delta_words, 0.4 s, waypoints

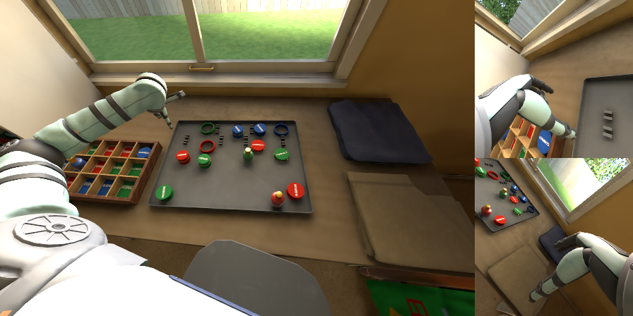R 414 206 9, 0 100 -1, -7 1 100, 81, tips 13 -10 103, 18 89 104, 3 90 105. L -308 425 465, 0 100 0, 70 0 -71, 53, tips 12 5 105, 13 -83 105, 5 -37 62. Camera 548, -5 83 55, 100 6 0

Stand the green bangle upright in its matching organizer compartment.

R right 0 tipaway 0 L right 125 down 29 away 48 cw 5 close 1t500500500i500500500m500500500
